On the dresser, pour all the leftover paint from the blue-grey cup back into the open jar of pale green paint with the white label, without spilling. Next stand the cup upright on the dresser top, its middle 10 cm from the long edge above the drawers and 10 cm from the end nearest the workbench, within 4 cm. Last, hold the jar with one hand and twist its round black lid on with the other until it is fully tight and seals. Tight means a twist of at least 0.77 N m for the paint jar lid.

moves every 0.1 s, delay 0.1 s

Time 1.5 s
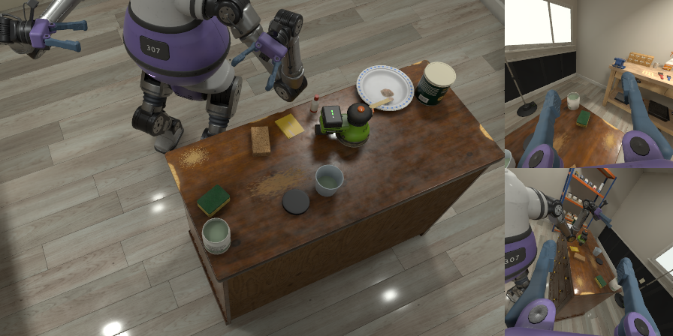C561 R387744494599511506509474404100e318799541 L505749464451507413417465544100e542824519

hold
R500498500 L500498500
R500491500e500491500 L500491500e500491500
R500483500e500483500 L500483500e499483501
R500477500e500477500 L500477500e500477500
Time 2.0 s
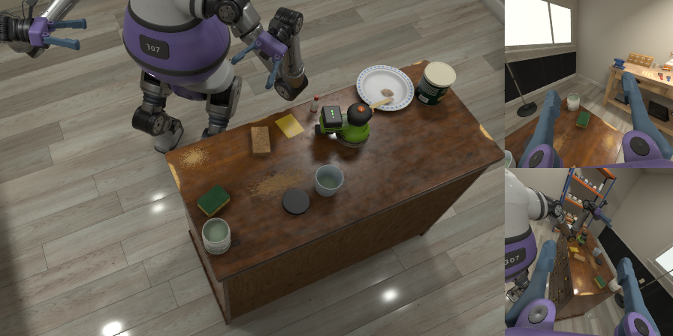C561 R387741494599511506509474404100e318798541 L505746464451507413417465544100e542822519

R500474500e500475499 L500474500e503474498
R500475500e500476498 L500475500e503474498
R500479500e500479500 L500479500e501479499
R500481500e500481500 L500481500e500481500
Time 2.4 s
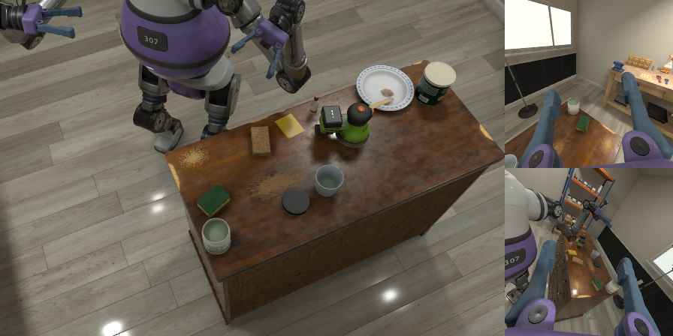C561 R387730494599511506509474404100e318787540 L505735464451507413417465544100e543811518

R500481500e500481500 L500481500e500481500
R500485500e500484501 L500485500e497485502
R500492500e500490503 L500492500e494493504
Le496499502
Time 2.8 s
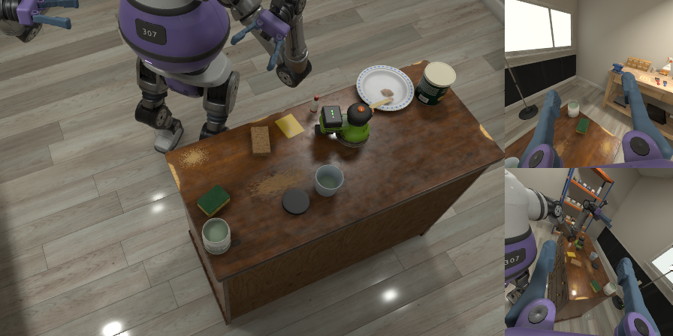C561 R387723494599511506509474404100e318779540 L505728464451507413417465544100e543803519

hold
hold
hold
L507508495502498499500
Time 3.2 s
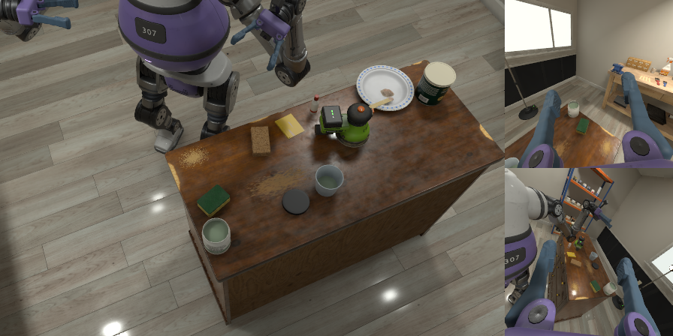C561 R387723494599511506509474404100e318778541 L505728464451507413417465544100e542803519

R500500500 L516518488504497498500
L525527481506495497500
L530533477508493495500
L532537476509492495500
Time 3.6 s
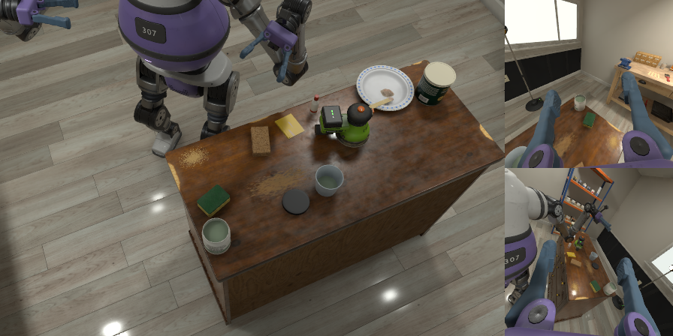C561 R387723494599511506509474404100e318778541 L515739456458517411413466535100e540807524

L532538477509492495500
L532541480509492494500
L530544484510492494500
L528545488510491495500
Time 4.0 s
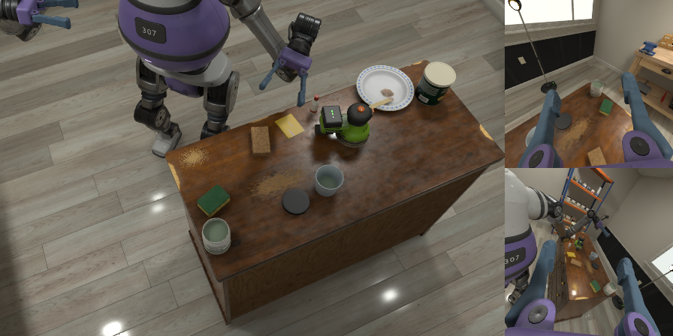C561 R387723494599511506509474404100e318778541 L529757447470533410407469519100e540811532

L527547492510491494500
L525549496510491494500
L523550498510491494500
L523550500510491494500
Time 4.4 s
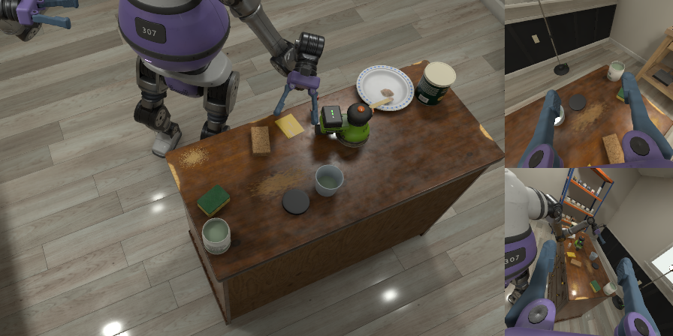C561 R387723494599511506509474404100e318778541 L541779445486548413403476502100e538815541

L523550500510491494500
L524550500510491494500e493507515
L525550501510491494500
L526549501510491495500
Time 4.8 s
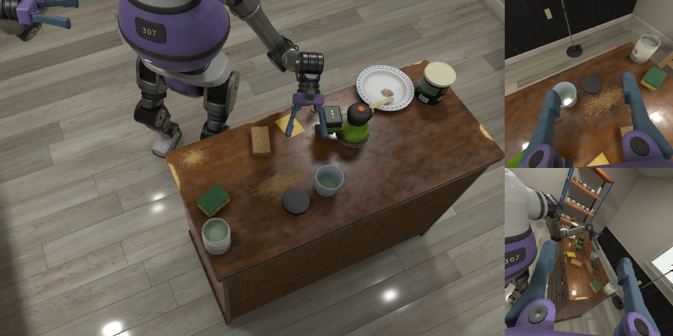C561 R387723494599511506509474404100e318778541 L550799445500560420402484488100e536817547

L526548501510491495500
L526547501509492495500
L525545501509492495500
L521536501508493495500
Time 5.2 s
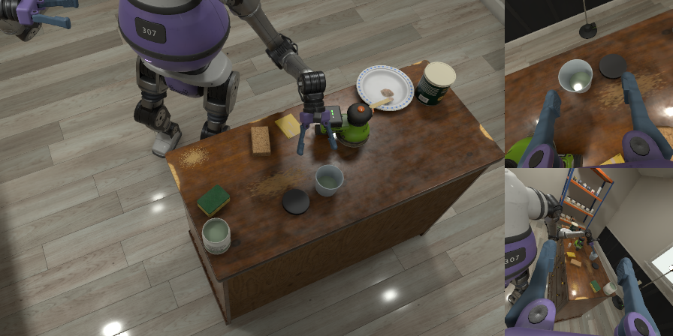C561 R387723494599511506509474404100e318778541 L562820446514571431404494474100e534819552

L515525501505496497500
L508512500502498498500
L502503500501499499500
hold
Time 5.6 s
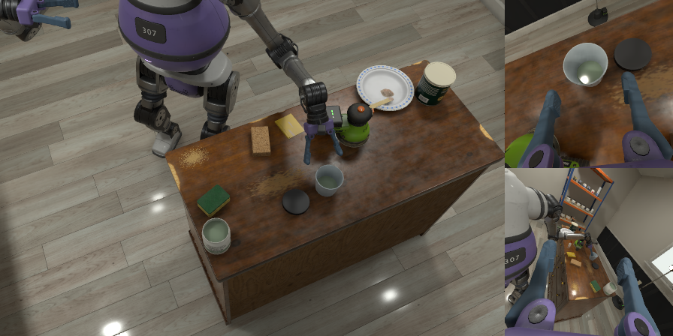C561 R387723494599511506509474404100e318778541 L567830446521574436405500468100e534819552

hold
L500500500
L501501499
L503508493
L505516485
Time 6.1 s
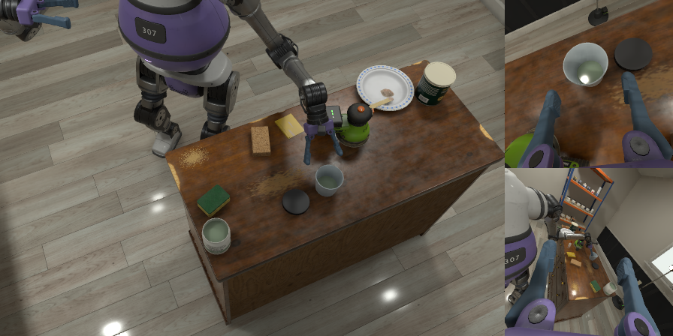C561 R387723494599511506509474404100e318778541 L568831445521574437405500468100e534819551

L507522480e496501485
L507524479
L506521482
L505517485
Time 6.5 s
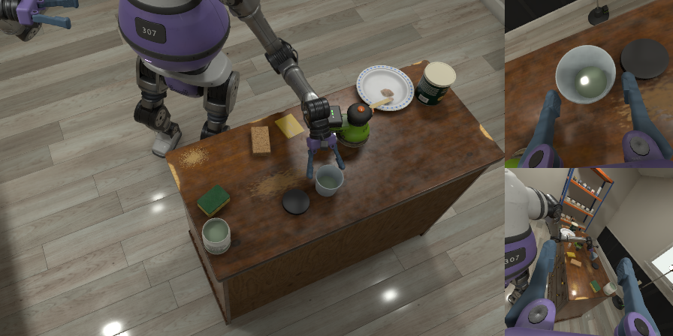C561 R387723494599511506509474404100e318778541 L570840437521575437405500468100e533819546

L504515486
L504513488
L502508494
hold
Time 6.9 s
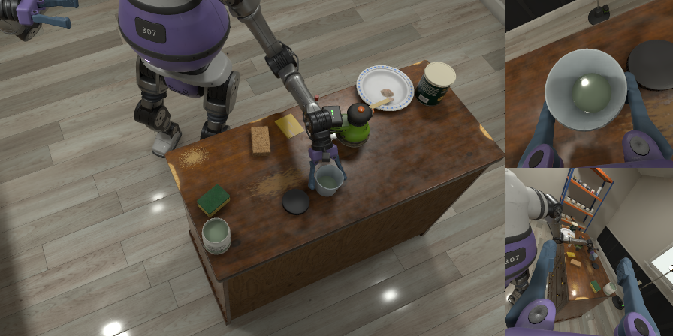C561 R387723494599511506509474404100e318778541 L572846431521574437405500468100e533818540

L500500500
L500500500500500500488
hold
hold
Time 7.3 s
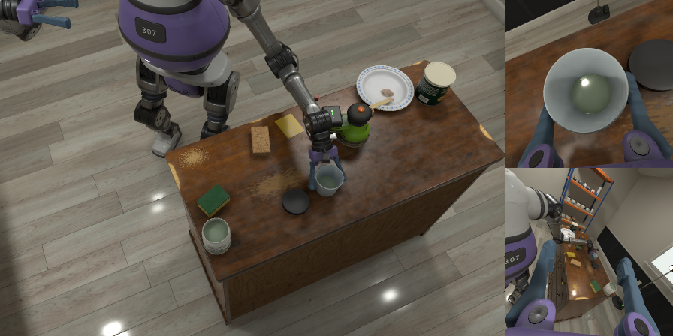C561 R387723494599511506509474404100e318778541 L572846431521574437405500468094e533818540

hold
L500500500
hold
L500500500500500500494
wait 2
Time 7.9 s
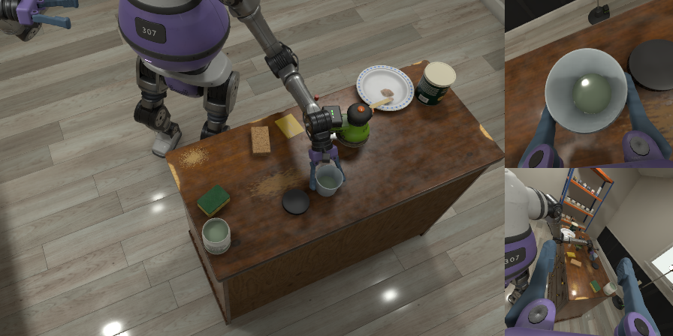C561 R387723494599511506509474404100e318778541 L572846431521574437405500468092e533818540

hold
hold
L500488500
L499475499
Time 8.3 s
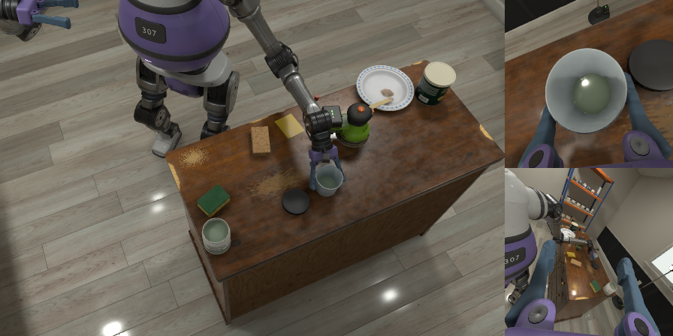C561 R387723494599511506509474404100e318778541 L572846431521574437405500468091e533818540

L492463497500501502500
L483458493500502503500e504495487
L472461488499502505500
L463468483499503507500
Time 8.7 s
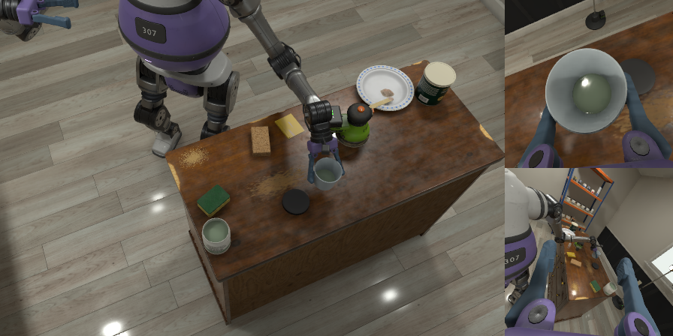C561 R387723494599511506509474404100e318778541 L565828428517575436405496470091e535816535

L458472482499504508500
L457473482499505508500
L456474481499505508500
L455477481499504508500e487496474
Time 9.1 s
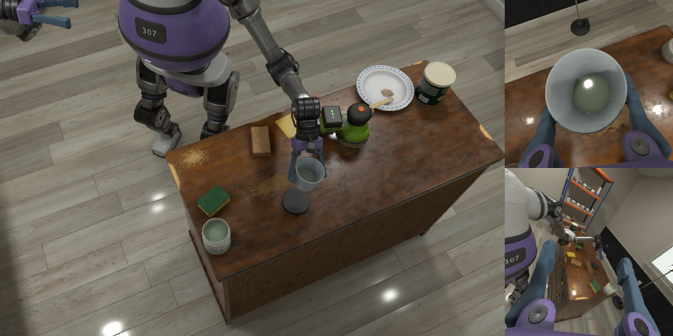C561 R387723494599511506509474404100e318778541 L546816420504575434404484476091e533813525

L454480480499504508500e483497475
L453482480499505508500e483496476
L452485480498505509500e490493479
L452489480498505509500e494492482
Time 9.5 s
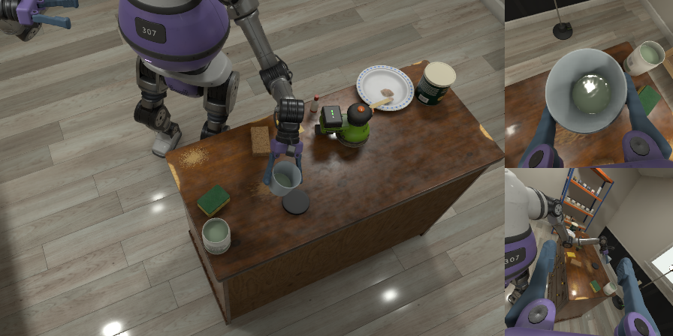C561 R387723494599511506509474404100e318778541 L528808412492574433405473482091e528812516

L452491480499505509500
L451492479499504509500
L450494479498504509500
L450497479498505509500
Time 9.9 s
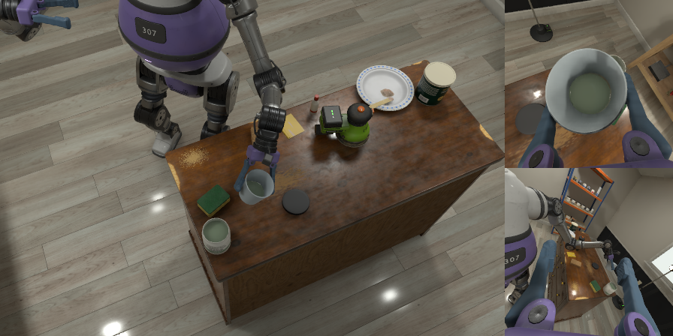C561 R387723494599511506509474404100e318778541 L504804401476570433409459490091e519809506

L451501480498505509500
L451505480499505509500e470499486
L452509480499504509500e469499488
L452512480498504509500e471498490
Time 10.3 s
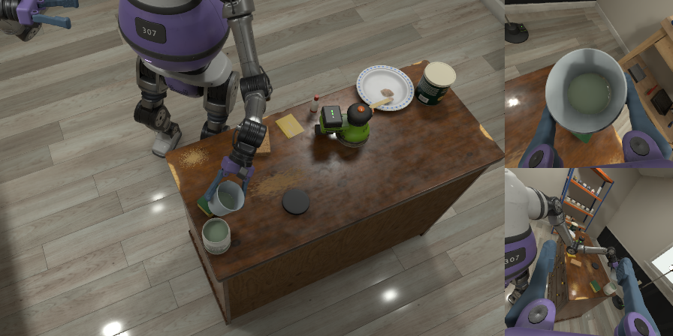C561 R387723494599511506509474404100e318778541 L482806391462565434415447497091e507808499

L454514481498504508500e473497491
L456515482499504508500
L465513485499503507500
L476509490499502504500
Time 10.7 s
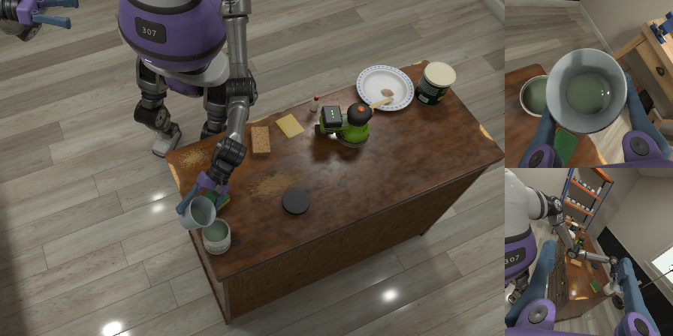C561 R387723494599511506509474404100e318778541 L464812384451559436422438502091e498806495

L488504495499501502500
L497502499
hold
hold
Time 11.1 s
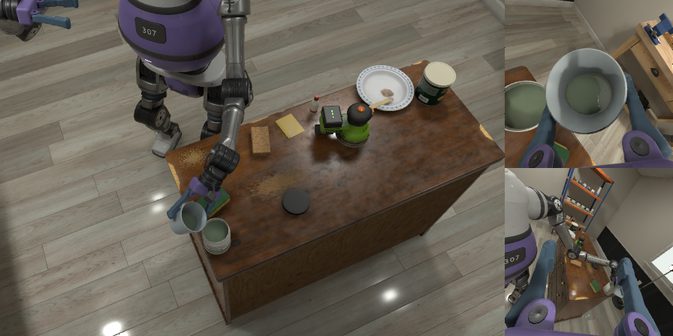C561 R387723494599511506509474404100e318778541 L460814382449557436423436504091e494805494

hold
hold
hold
L501499500
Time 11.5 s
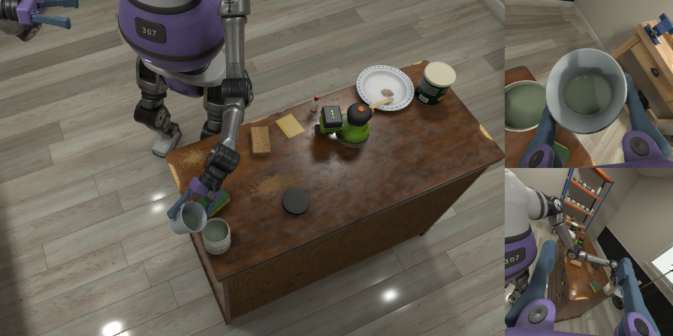C561 R387723494599511506509474404100e318778541 L460814382449557436423436504091e494805494

hold
hold
L500500500
hold
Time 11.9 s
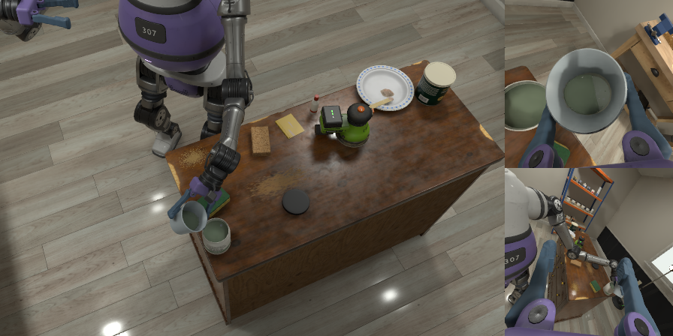C561 R387723494599511506509474404100e318778541 L460814382449557435423436504091e494805494

hold
hold
hold
hold
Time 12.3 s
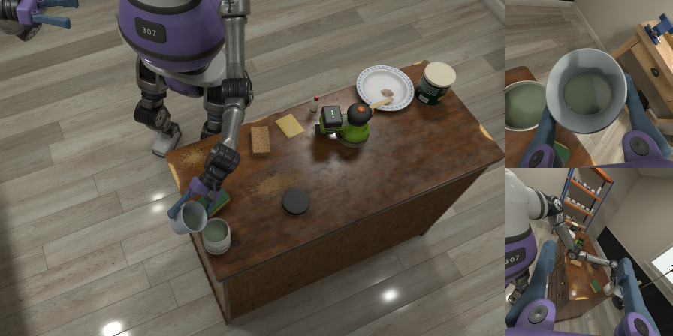C561 R387723494599511506509474404100e318778541 L460814382449557435423436504091e494805494

hold
hold
hold
hold
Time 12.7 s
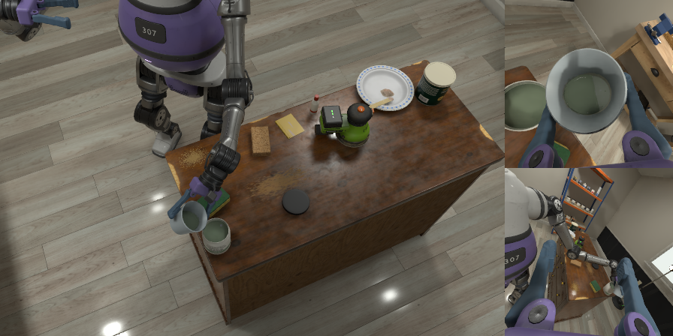C561 R387723494599511506509474404100e318778541 L460814382449557436423436504091e494805494

hold
hold
hold
hold
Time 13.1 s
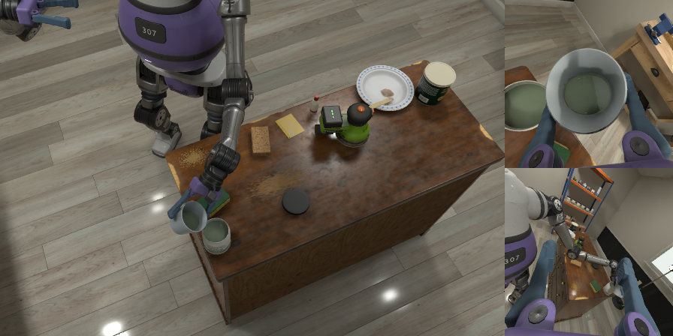C561 R387723494599511506509474404100e318778541 L460814382449557436423436504091e494805494

L502499500500500505500
L503498500501500511500
L505498499501500515500
L505498499501500517500
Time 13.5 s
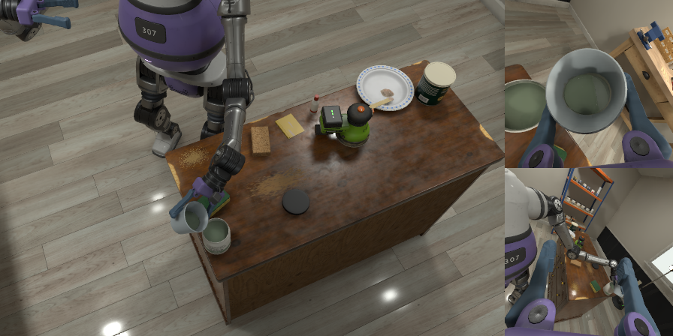C561 R387723494599511506509474404100e318778541 L461813382443551436431428504091e495805495

L505498499501500518500
L505498500501500518500e496502501
L506497500501500518500e495501501
L505497499501500517500
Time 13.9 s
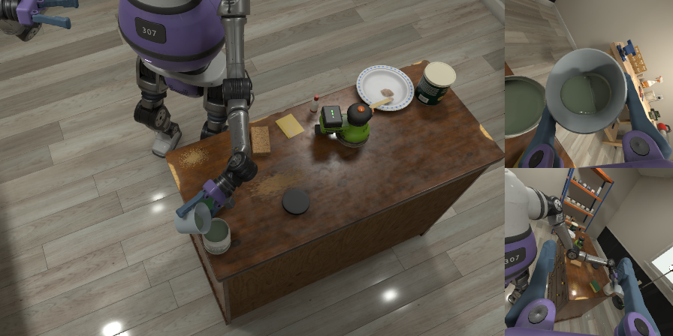C561 R387723494599511506509474404100e318778541 L463812382431534437454411503091e494806495

L506496499501500517500
L506497500501500518500
L507497500501500517500
L506497500501500516500
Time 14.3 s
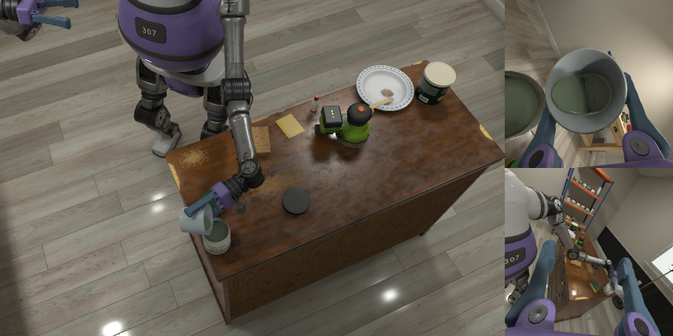C561 R387723494599511506509474404100e318778541 L466811381424515437479402501091e493806495

L506496499501500516500
L506496499501500515500
L507496500501500514500
L507497500501500514500
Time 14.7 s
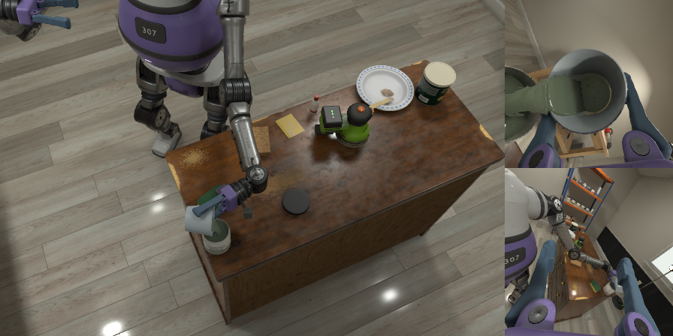C561 R387723494599511506509474404100e318778541 L469809381422496437506400500091e493804494

L507497499501500515500
L507497499501500515500
L507496500501500515500
L507497500501500514500
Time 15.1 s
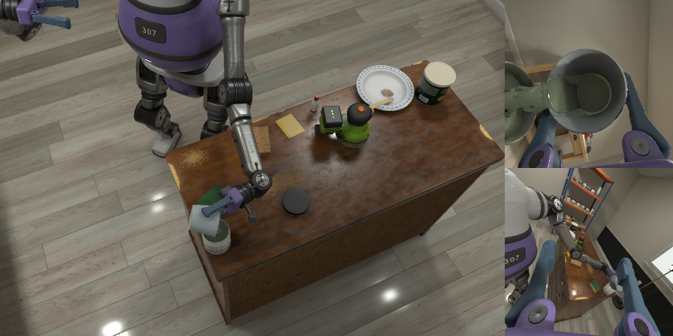C561 R387723494599511506509474404100e318778541 L472808381425478437529404499090e494802492

L508497499501500514500
L508497499501500514500
L507497500501500513500
L505497500501500511500
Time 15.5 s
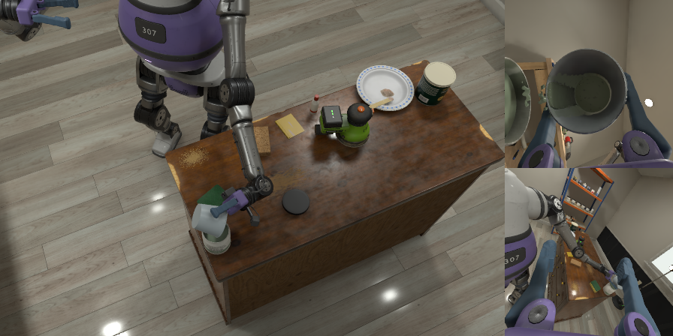C561 R387723494599511506509474404100e318778541 L475806381431466437546411498090e495800490

L503499500500500506500
hold
hold
hold
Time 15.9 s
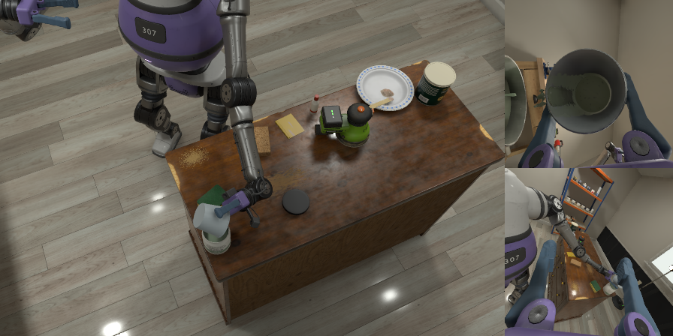C561 R387723494599511506509474404100e318778541 L477806381434460437553415498090e496798488

hold
L500500500
hold
hold
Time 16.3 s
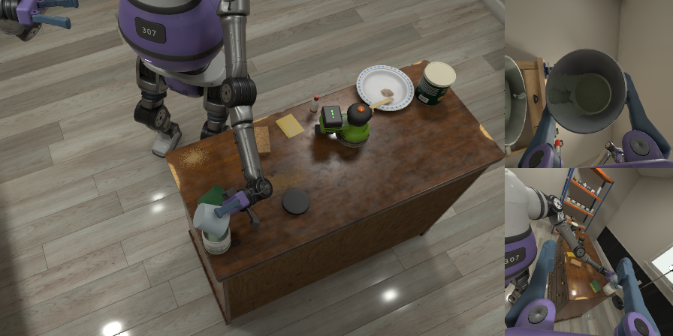C561 R387723494599511506509474404100e318778541 L477806381434460437553415498090e496798488

hold
hold
hold
hold
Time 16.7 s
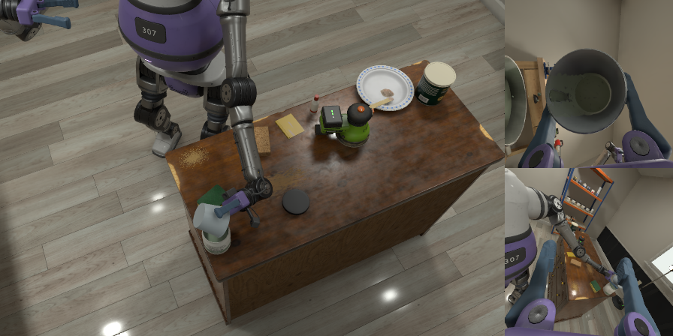C561 R387723494599511506509474404100e318778541 L477806381434460437553415498090e496798488

hold
hold
hold
hold
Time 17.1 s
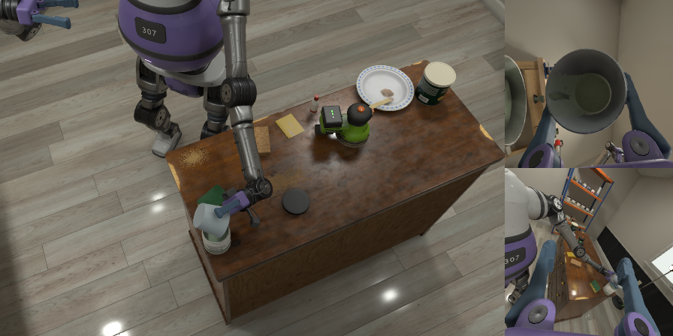C561 R387723494599511506509474404100e318778541 L477806381434460437553415498090e496798488

hold
hold
hold
hold
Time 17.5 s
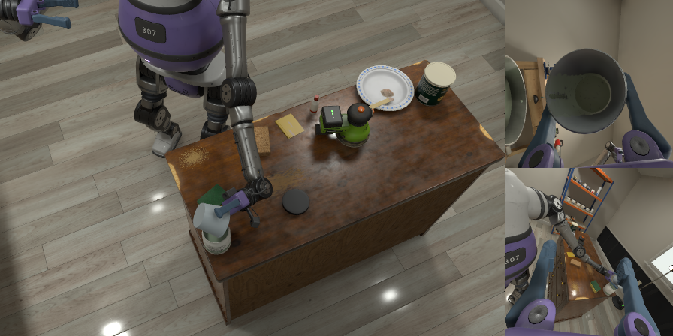C561 R387723494599511506509474404100e318778541 L477806381434460437553415498090e496798488

hold
hold
hold
hold
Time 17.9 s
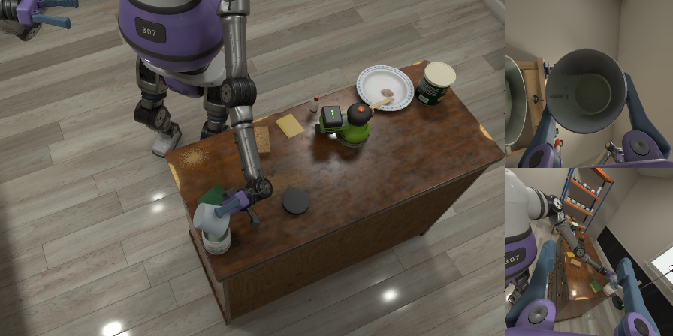C561 R387723494599511506509474404100e318778541 L477806381434460437553415498090e496798488

hold
hold
hold
hold
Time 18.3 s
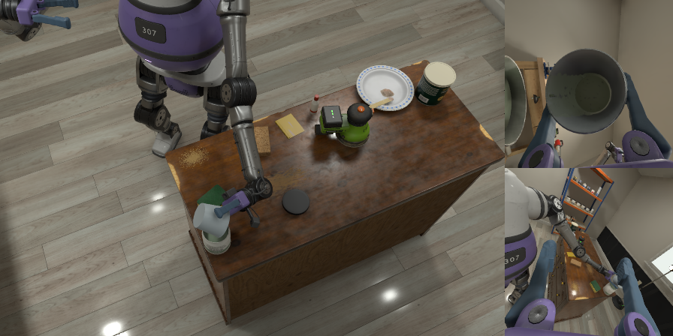C561 R387723494599511506509474404100e318778541 L477806381434460437553415498090e496798488

hold
hold
hold
hold
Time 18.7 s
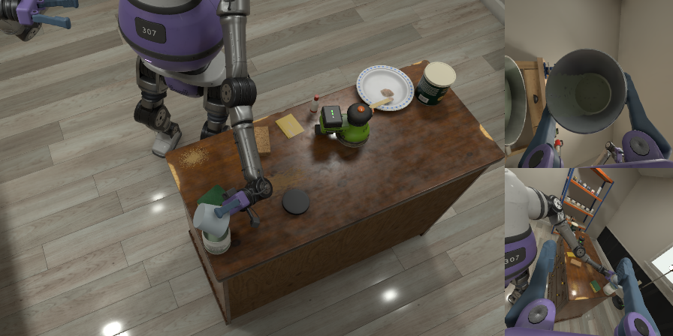C561 R387723494599511506509474404100e318778541 L477806381434460437553415498090e496798488

hold
hold
hold
hold
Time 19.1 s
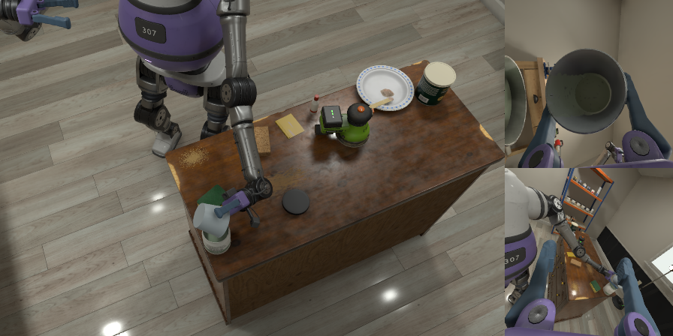C561 R387723494599511506509474404100e318778541 L477806381434460437553415498090e496798488

hold
hold
hold
hold
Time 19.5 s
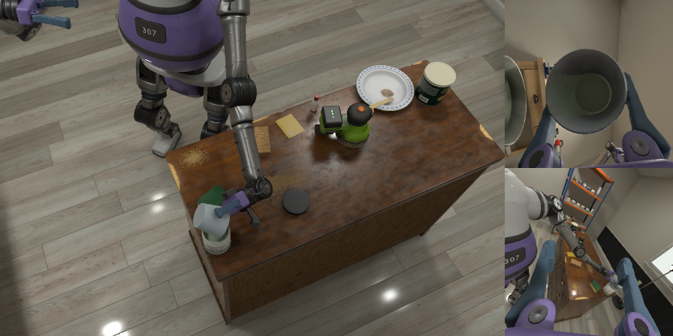C561 R387723494599511506509474404100e318778541 L477806381434460437553415498090e496798488

hold
hold
hold
hold
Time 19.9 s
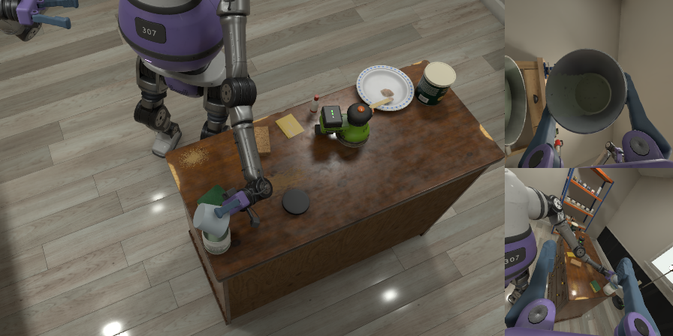C561 R387723494599511506509474404100e318778541 L477806381434460437553415498090e496798488

hold
hold
hold
hold
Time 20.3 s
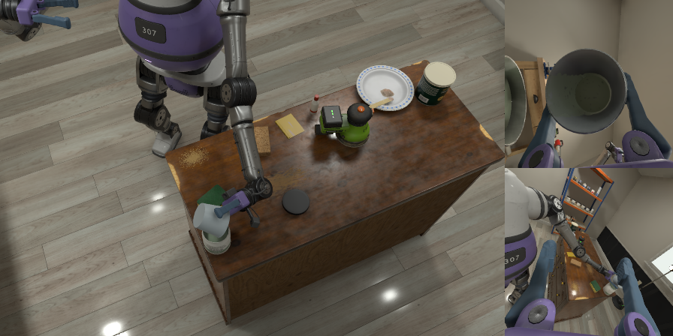C561 R387723494599511506509474404100e318778541 L477806381434460437553415498090e496798488

hold
hold
hold
hold
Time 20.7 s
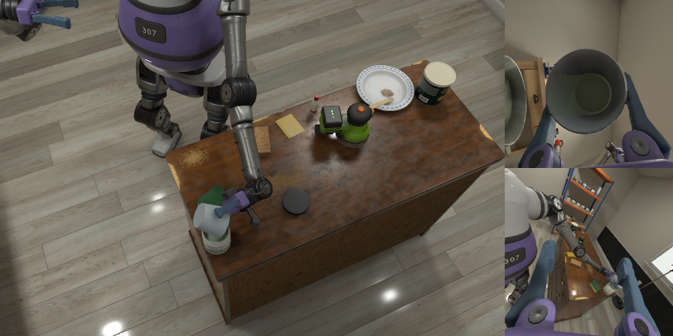C561 R387723494599511506509474404100e318778541 L477806381434460437553415498090e496798488

L497501500500500495500
L494502500500500489500
L492502500499500485500e492509506
L491503501499500483500e493508506
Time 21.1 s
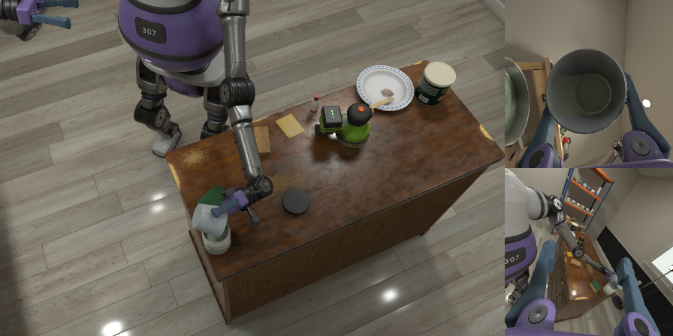C561 R387723494599511506509474404100e318778541 L474807381428470437540408498090e494800490

L491504501499500482500e495508507
L491504501499500482500
L491503500499500482500
L491503501498500482500
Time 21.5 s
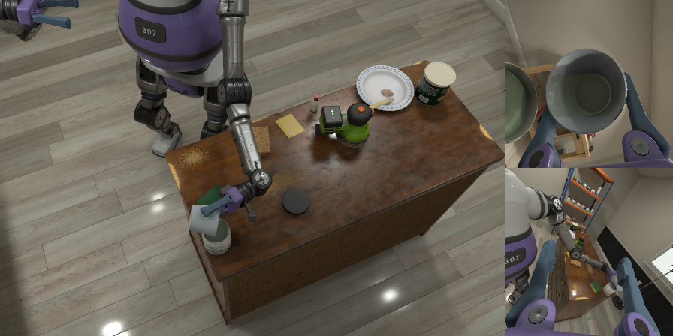C561 R387723494599511506509474404100e318778541 L470808381423490437513401499090e493804493

L491504501498500482500
L491503501499500482500
L492503500499500482500
L492503500499500482500
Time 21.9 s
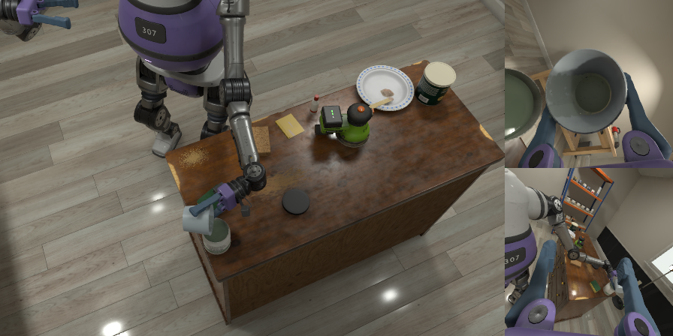C561 R387723494599511506509474404100e318778541 L466810381423511437485401501090e493806495

L493503501499500483500
L493503501499500482500e500501501
L493502501499500482500e499500500
L492501500499500482500
